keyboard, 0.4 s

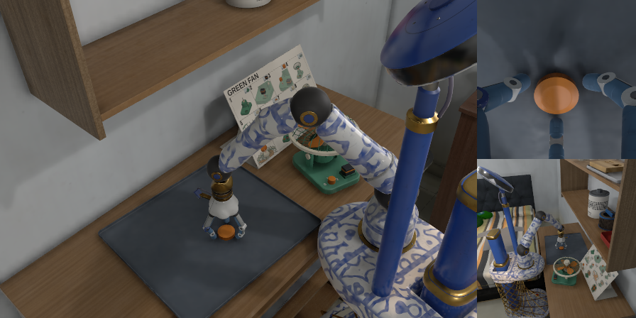R -88 1167 1030, 1 100 0, 87 -1 49, 67, tips 0 -42 146, 36 21 146, -36 21 147. Base. Camera 1190, -3 65 76, 100 4 0

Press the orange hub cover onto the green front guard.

> f4 x1 thumb 0 3 0 index -2 -1 0 middle 3 -2 0
